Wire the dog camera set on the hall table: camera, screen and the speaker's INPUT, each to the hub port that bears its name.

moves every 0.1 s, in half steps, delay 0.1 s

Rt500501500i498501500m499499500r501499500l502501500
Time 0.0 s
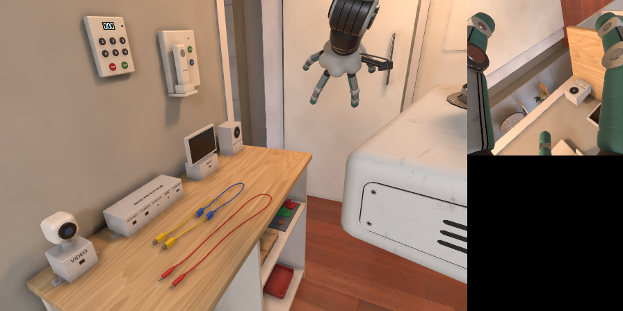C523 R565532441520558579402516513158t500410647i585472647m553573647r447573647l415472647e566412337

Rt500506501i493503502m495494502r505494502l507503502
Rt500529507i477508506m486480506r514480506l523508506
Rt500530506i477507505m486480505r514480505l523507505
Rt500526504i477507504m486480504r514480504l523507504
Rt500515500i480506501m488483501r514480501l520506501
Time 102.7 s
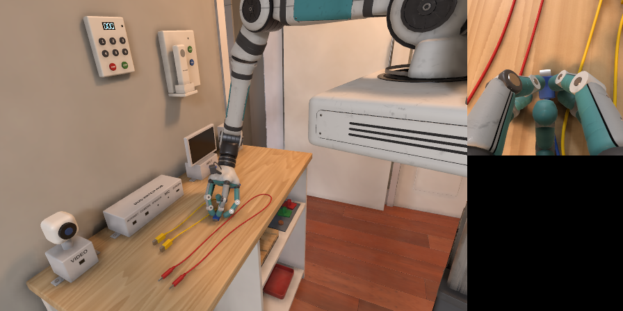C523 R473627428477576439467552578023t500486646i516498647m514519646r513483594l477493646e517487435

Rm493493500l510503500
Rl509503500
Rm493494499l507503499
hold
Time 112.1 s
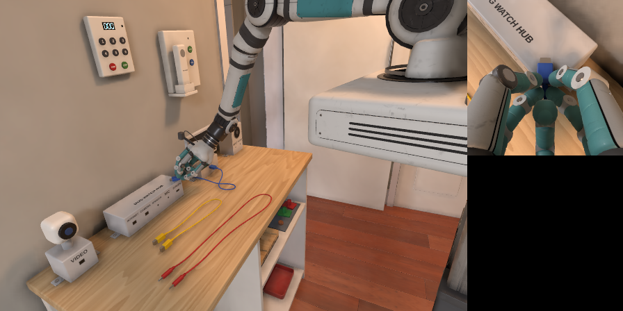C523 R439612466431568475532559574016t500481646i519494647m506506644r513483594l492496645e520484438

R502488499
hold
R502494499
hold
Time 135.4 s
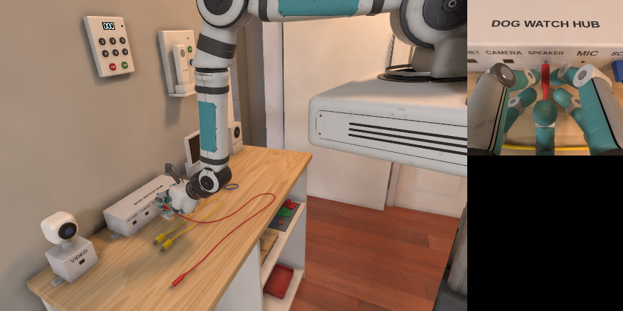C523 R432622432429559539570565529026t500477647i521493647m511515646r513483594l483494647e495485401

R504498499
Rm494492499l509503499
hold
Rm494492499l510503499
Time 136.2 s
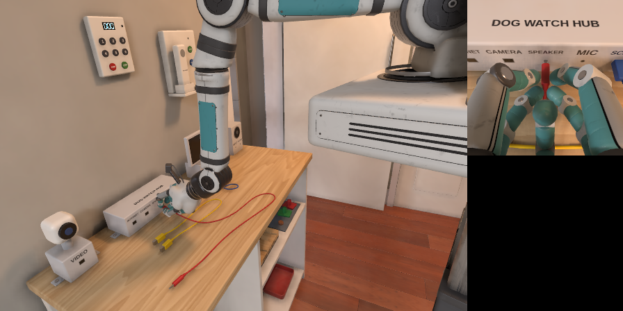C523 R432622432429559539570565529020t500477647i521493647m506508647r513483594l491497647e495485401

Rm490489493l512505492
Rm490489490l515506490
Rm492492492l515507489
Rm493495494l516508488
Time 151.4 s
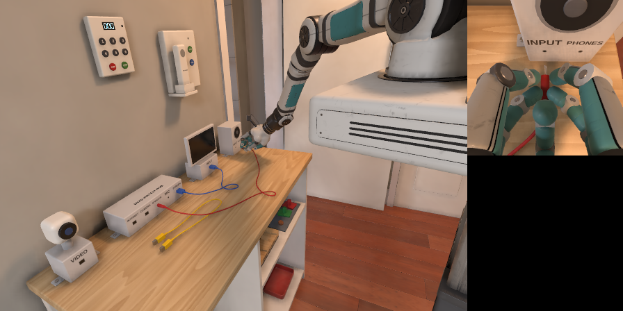C523 R500622548435567535576560525020t500478647i522493646m508506643r513483594l491495643e557505458

hold
hold
R493498502
R486496507
R483496508500498500500
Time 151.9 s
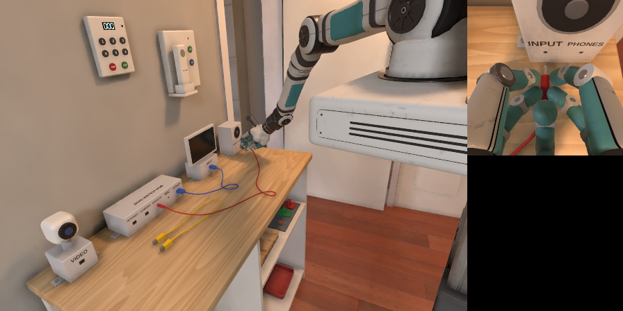C523 R499622548435567535576560526020t500478647i522493646m508506643r513483594l491495643e557505458

R486496507
hold
R498498500
hold
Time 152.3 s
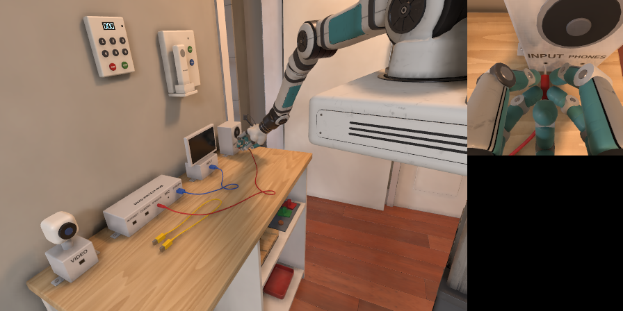C523 R496622549435567534576560526020t500478647i522493646m508506643r513483594l491495643e556507457

hold
R500496498
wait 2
R498496500
R496496501
R496496501
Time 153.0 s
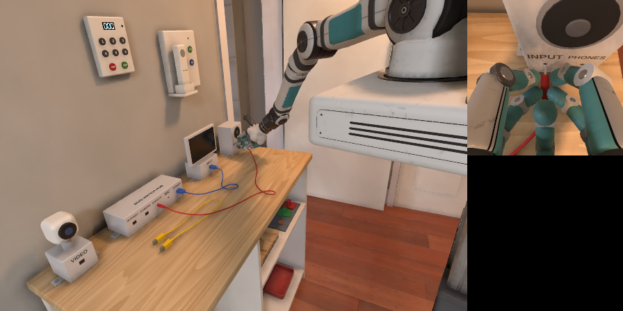C523 R496621550435567535576560526020t500478647i522493646m508506643r513483594l491495643e556508457

R496496499
R496498499
hold
hold
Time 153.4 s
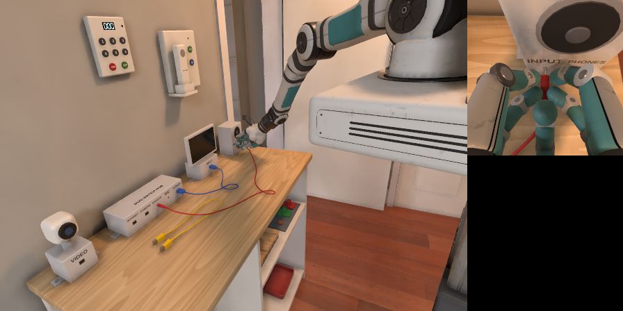C523 R495621550435567535576560526020t500478647i522493646m507506643r513483594l491495643e555509457

hold
R498496500
R496496501
R494496500
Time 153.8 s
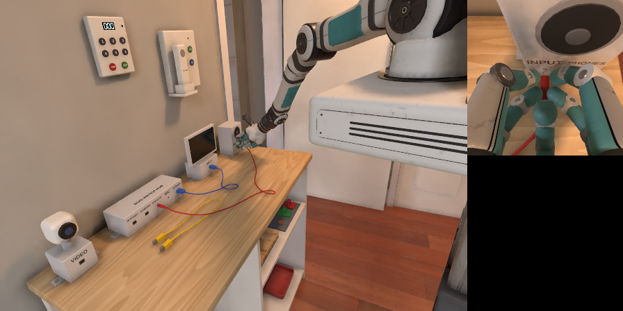C523 R495621551435567535576560526020t500478647i522493646m507507643r513483594l491495643e555509457

R492496500
R491496502
R491498502
R494498500
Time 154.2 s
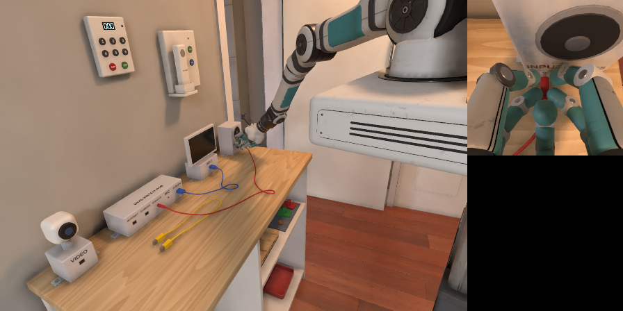C523 R494621551435567535576560526020t500478647i522493646m506507643r513483594l490496643e555510457

hold
R500496498
R503498497
R503498497
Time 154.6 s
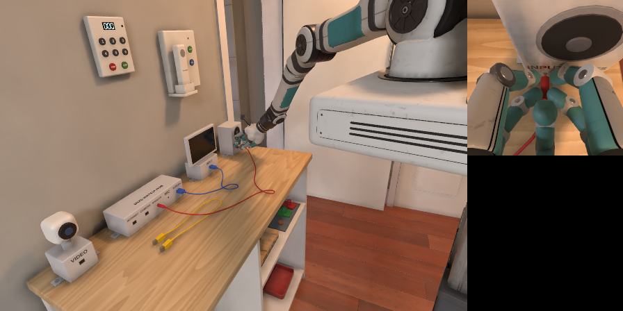C523 R494621551435567535576560526020t500478647i522493646m506507643r513483594l490496643e555510457

hold
hold
Rm506508500l491497500
hold
Rm506508500l490497500
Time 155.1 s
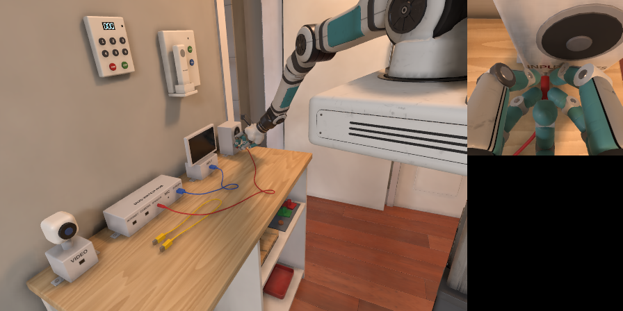C523 R494621551435567535576560526023t500478647i522493646m509511642r513483594l487494642e555510457

Rm506509500l490497500
Rm501503502l497500502
Rm499500503l500501503
Rm496496502l504502502
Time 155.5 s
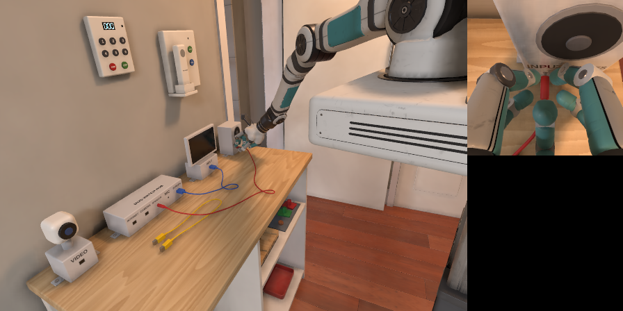C523 R494621551435567535576560526028t500477647i522493646m514517643r513483594l479492644e555510457

Rm497497502l503502501
Rm498499502l502501501
hold
Rm500500501
hold
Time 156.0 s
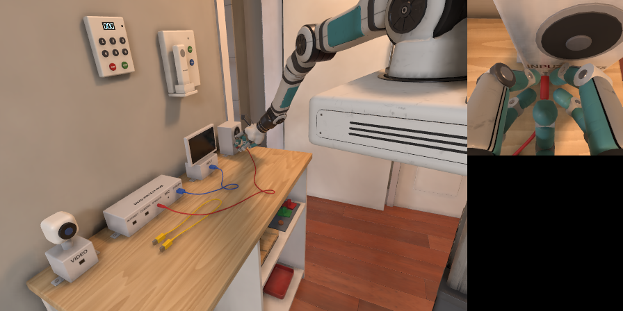C523 R494621551435567535576560526026t500477647i522493646m511515647r513483594l482494646e555510457

R503498497
R508498492503500505500
R515500489508502510500
R517500488507502512500
R517498490507502512500
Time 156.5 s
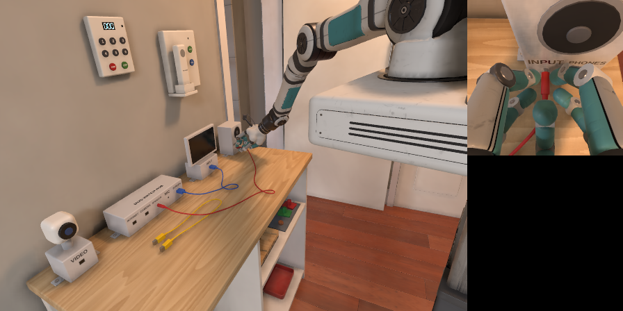C523 R495621550433564537574562527025t500477647i522493646m511515647r513483594l482494646e556509457

R512498495
R503498495501500502500
hold
R500498498
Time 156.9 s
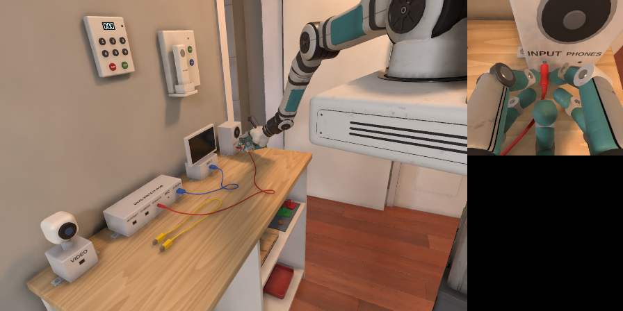C523 R498621549429559539570565529025t500477647i522493646m511515647r513483594l482494646e558509458

hold
Rm494492499l510503499
hold
Rm494492499
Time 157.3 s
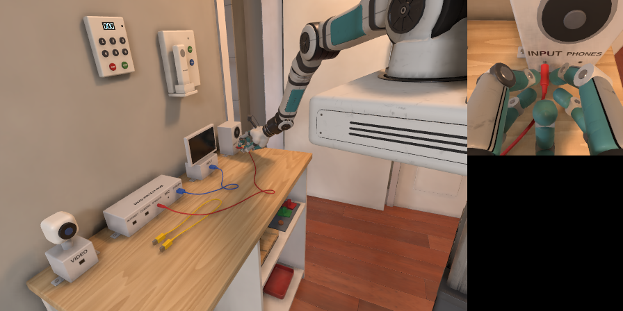C523 R498621549429559539570565529023t500477647i522493646m509512647r513483594l485495647e558509458

Rm496495499l507502499
Rm497496499l505502499
Rm495493497l508503498
Rm493491495l511504496
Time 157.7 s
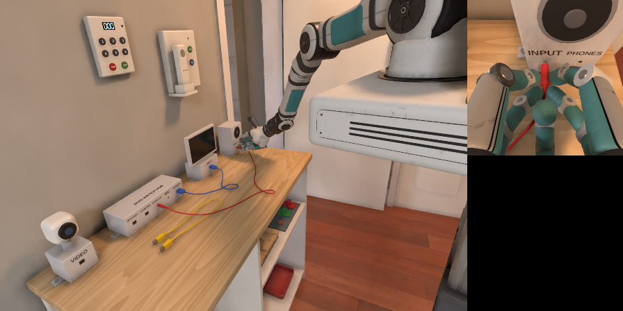C523 R498622549429559539570565529020t500478647i522493646m506508647r513483594l491497647e558509458

Rm491489492l514505493
Rm490487490l515506491
Rm488487489l514506490
Rl512506491
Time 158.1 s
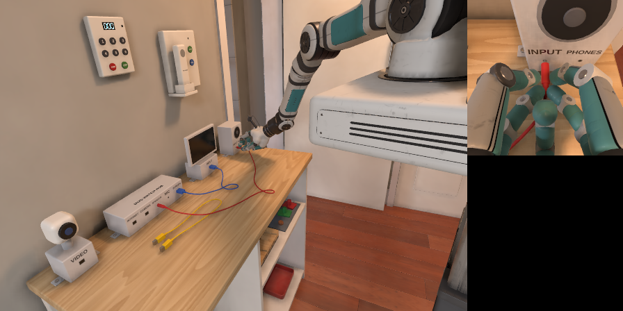C523 R498622549429559539570565528020t500478647i522493646m507507648r513483594l493497647e558509458

hold
hold
R496494501
R491492504
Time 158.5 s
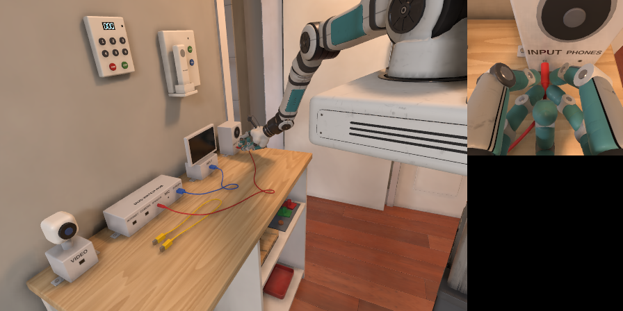C523 R498622549429559539570565528019t500478647i522493646m506506647r513483594l493496647e558509458

R488492505
R486494505
R484496506
R480496507m498495497l505500497
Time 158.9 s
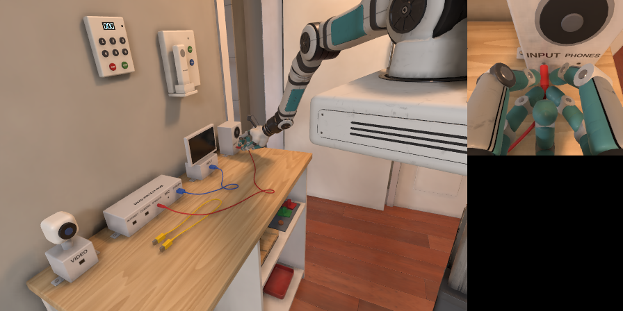C523 R497621549430559539571565528019t500478647i522493646m504508647r513483594l491498647e558509457

R478496507m498493494l508499495
R477494509m499490494l512498493
R484496506m498489492l516499490
R484494506m495487492l518500490
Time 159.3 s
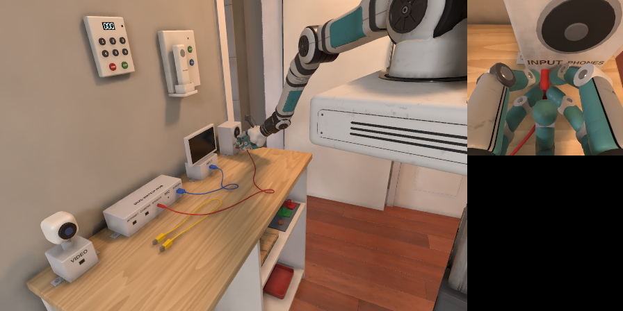C523 R495621551430560539571565528019t500478647i522493646m506508646r513483594l491497646e556511457

R479494509m494485491l517500491
R477492511
Rm497498500l504502499
Rm495496500l507502499
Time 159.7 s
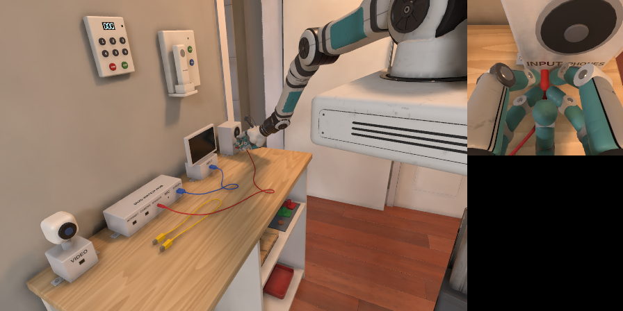C523 R494621551430560539571565528019t500478647i522493646m506507645r513483594l491497646e556512457

R486494505m493493498l511503497
R496498499m496490498l512499497
R501502496m497485494l516497494
R503502495m496483491l520497490
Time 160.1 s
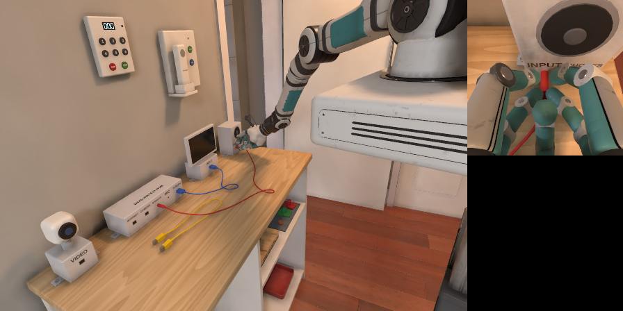C523 R495621551430560539571565528020t500478647i522493646m504509648r513483594l489499649e556511457

R501498494
hold
R499494498
hold
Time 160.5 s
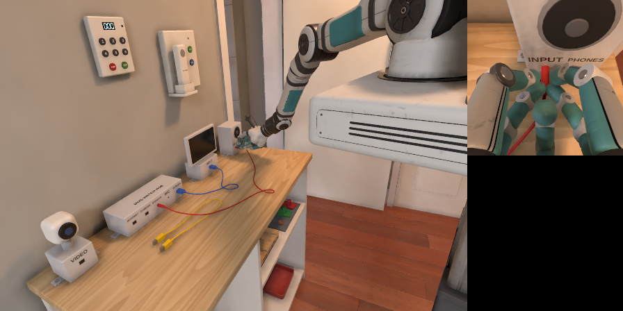C523 R496621550430559539570565528019t500477647i522493646m508503648r513483594l497492646e557510457

hold
Rt500502499i498501500m506508501l491497501
hold
Rl490497501
R500498498t500502500m504509501l490498501
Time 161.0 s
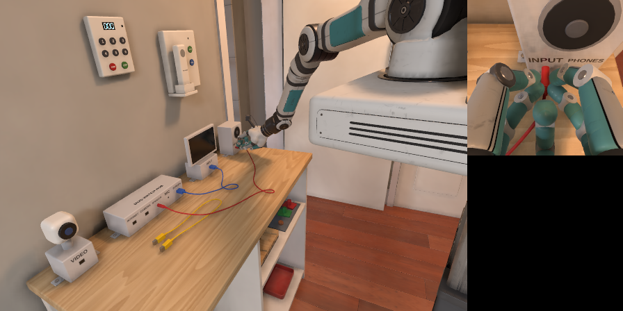C523 R495621550429559539570565529021t500478647i521493647m511506647r513483594l494491646e557510457

Rm503510500l489500500
Rm502510499l489502500
Rm500506499
hold
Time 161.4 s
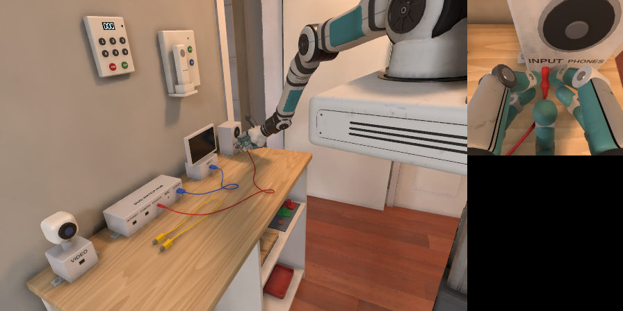C523 R495621550429559539570565529027t500480647i520494646m515517648r513483594l483490646e557510457

Rl497501500
hold
hold
R508476492
R514458479
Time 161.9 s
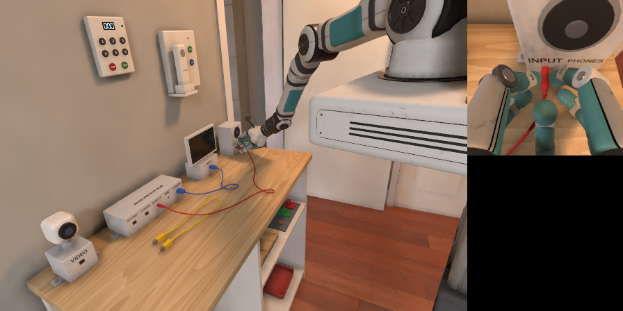C523 R496621550429559539570565529028t500480647i520494646m514519647r513483594l477492646e557510457

R499460446
R479478410
R463486392
R457488386
